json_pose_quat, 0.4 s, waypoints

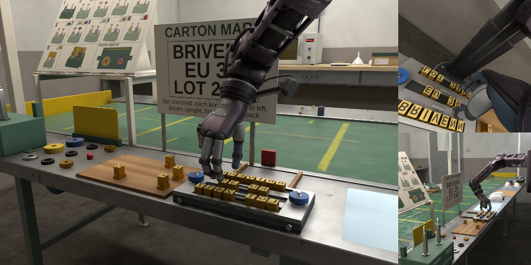R 409 -161 52, 8 1 -100, -97 24 -7, 38, tips 13 14 104, 20 64 105, 5 65 105, -8 34 55, -18 33 50. Base. Camera -54 -371 242, 84 48 -24, 49 -87 -1
{"arm": {"position": [0.409, -0.161, 0.052], "rotation": [0.033, -0.618, 0.785, -0.021], "gripper": 0.038, "thumb": [0.013, 0.014, 0.104], "index": [0.020, 0.064, 0.105], "middle": [0.005, 0.065, 0.105], "ring": [-0.008, 0.034, 0.055], "little": [-0.018, 0.033, 0.050]}, "base": [0.000, 0.000, 0.000]}

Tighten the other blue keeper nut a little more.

{"arm": {"position": [0.413, -0.213, 0.053], "rotation": [0.016, -0.842, 0.538, -0.035], "gripper": 0.039, "thumb": [0.013, 0.013, 0.104], "index": [0.020, 0.065, 0.105], "middle": [0.006, 0.066, 0.105], "little": [-0.018, 0.033, 0.049]}}
